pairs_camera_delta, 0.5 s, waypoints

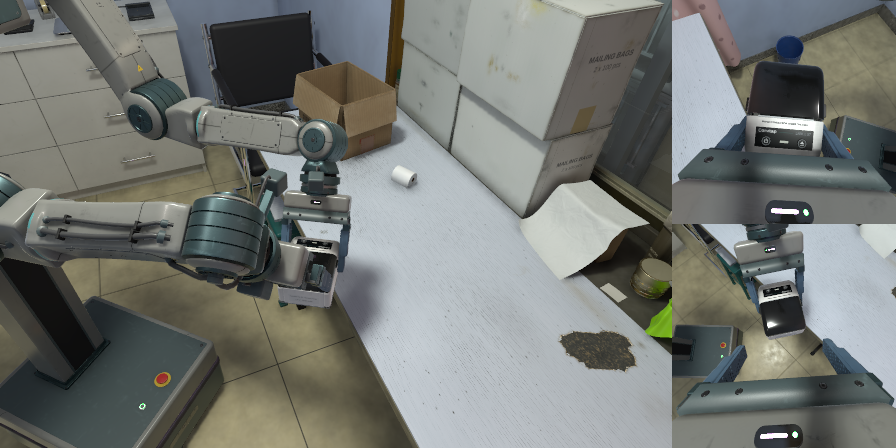R -72 72 644, 19 29 94, 96 17 -24, 110. L -40 66 797, -9 99 13, -99 -10 11, 88. Camera 762, 0 -75 -66

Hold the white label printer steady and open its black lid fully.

R: position x=+2 y=-7 z=+10 rotation rx=+2.6 ry=+3.1 rz=+4.5 | L: position x=-5 y=+16 z=-42 rotation rx=-0.2 ry=+10.2 rz=+8.9 grip=-10
